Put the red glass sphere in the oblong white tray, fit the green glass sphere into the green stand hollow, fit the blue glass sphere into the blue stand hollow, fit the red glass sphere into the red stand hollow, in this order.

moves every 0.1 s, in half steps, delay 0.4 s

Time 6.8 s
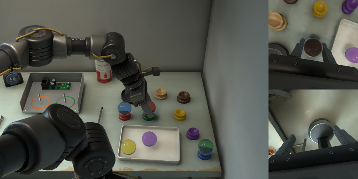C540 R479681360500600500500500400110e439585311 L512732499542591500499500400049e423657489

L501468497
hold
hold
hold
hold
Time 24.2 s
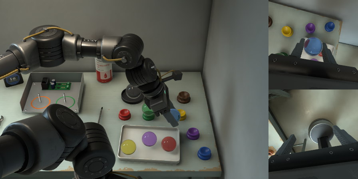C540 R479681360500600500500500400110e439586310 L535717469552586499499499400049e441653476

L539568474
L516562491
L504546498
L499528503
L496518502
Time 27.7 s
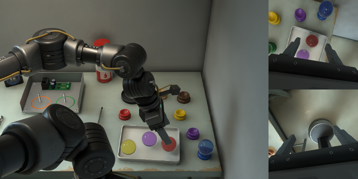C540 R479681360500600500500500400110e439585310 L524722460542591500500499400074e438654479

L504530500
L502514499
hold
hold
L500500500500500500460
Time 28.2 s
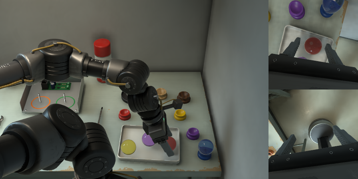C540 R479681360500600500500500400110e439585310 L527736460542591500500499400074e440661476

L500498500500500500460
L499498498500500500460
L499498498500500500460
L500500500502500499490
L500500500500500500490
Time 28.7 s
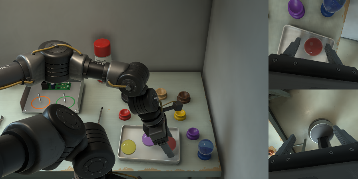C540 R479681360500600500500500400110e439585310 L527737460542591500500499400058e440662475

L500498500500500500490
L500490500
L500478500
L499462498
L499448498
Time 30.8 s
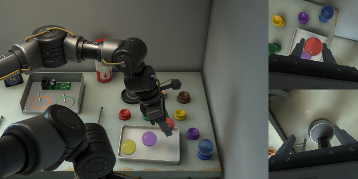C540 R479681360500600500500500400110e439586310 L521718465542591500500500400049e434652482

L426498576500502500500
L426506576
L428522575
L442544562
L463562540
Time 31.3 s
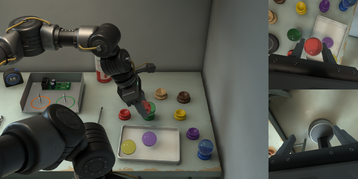C540 R479681360500600500500500400110e439586310 L503717486542591500500500400049e414651495

L480564520
L492550506e494504501
L497532499e504504498
L499518498e504506498
L497512499e502506499
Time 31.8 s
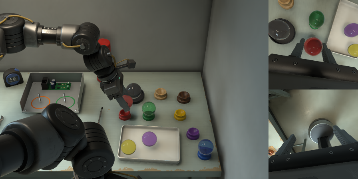C540 R479681360500600500500500400110e439586310 L490729500542591499499500400049e401654500

hold
hold
hold
L500504500500500500525
hold
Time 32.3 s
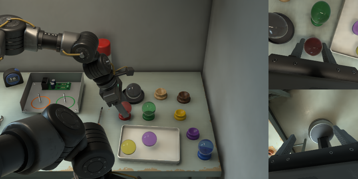C540 R479681360500600500500500400110e439585311 L490734500543590500500500400049e401654500

hold
hold
hold
L500498500
L500484500
L500460500
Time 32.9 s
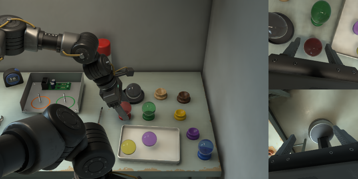C540 R479681360500600500500500400110e439585311 L490735500543590499499500400074e401655500

L497430499
L495408493
L487400486
L475402478
L469416474
L467436475
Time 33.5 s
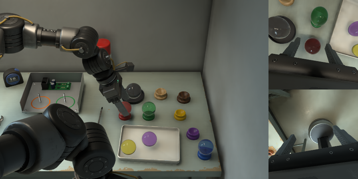C540 R479681360500600500500500400110e439585311 L490724500543590500500500400074e399651501

L476458480
L488480488
hold
hold
hold
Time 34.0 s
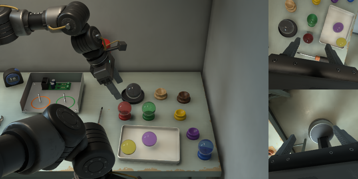C540 R479681360500600500500500400110e439585311 L483703494543590500500500400074e394646502

hold
hold
hold
L500500500
hold
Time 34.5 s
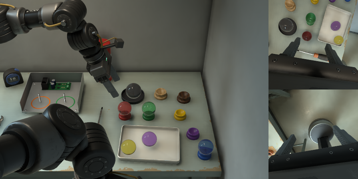C540 R479681360500600500500500400110e439585311 L482702494543590500500500400074e394646502

hold
hold
hold
hold
hold
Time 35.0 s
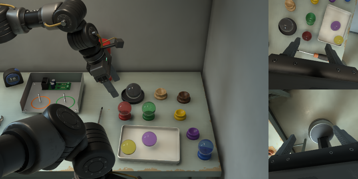C540 R479681360500600500500500400110e439585311 L482702494543590500500500400074e394646502

done
